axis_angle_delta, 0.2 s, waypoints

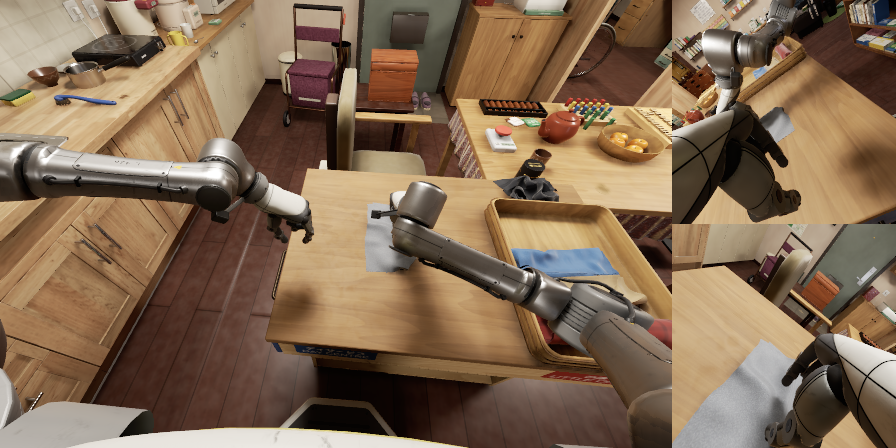R 621 -122 47, 1 0 -100, 100 0 1, 32, tips 13 17 134, 16 84 135, 7 47 80, -11 44 71. L 500 127 123, 0 0 -100, -7 100 0, 18, tips 15 -27 134, 16 -75 136, 7 -46 80, -11 -44 71. Base. Camera 132 6 639, 63 4 -78, 7 -100 0

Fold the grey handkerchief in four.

right position: 0.0 0.1 -0.2; gripper: 3.3; thumb: 0.0 0.0 0.0; index: 0.0 0.0 0.0; middle: 0.0 0.0 -0.1; ring: 0.0 0.0 -0.1
left position: 0.0 0.0 0.0; gripper: 1.8; thumb: 0.0 0.0 0.0; index: 0.0 0.0 0.0; middle: 0.0 0.0 0.0; ring: 0.0 0.0 0.0
base: 0.0 0.0 0.0
